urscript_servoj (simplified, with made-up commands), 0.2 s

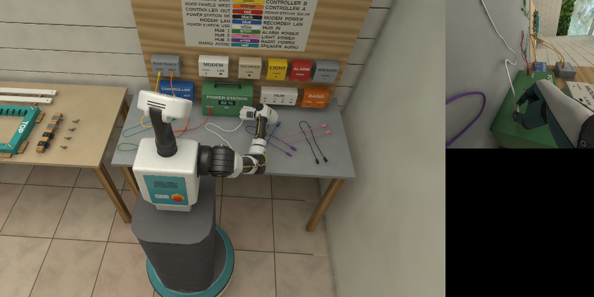R joints 29 26 76 75 -72 -119, 613 -285 886, 74 12 -66, -10 99 7, 4, tips 14 34 124, 16 61 126, 7 45 63, -10 43 56, -22 42 51. Torso joints 373. Base. Camera -605 -218 2168, 60 3 -80, 6 -100 1
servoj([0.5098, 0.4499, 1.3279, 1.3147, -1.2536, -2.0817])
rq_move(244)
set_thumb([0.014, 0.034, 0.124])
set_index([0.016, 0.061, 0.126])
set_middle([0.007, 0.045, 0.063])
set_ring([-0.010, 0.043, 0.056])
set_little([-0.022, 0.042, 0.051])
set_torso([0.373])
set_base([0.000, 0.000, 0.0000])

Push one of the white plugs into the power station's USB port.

servoj([0.5283, 0.4448, 1.3012, 1.3132, -1.2610, -2.0951])
rq_move(255)
set_thumb([0.015, 0.044, 0.121])
set_index([0.017, 0.051, 0.123])
set_ring([-0.010, 0.042, 0.056])
set_little([-0.021, 0.041, 0.051])
set_base([0.000, 0.000, -0.0004])
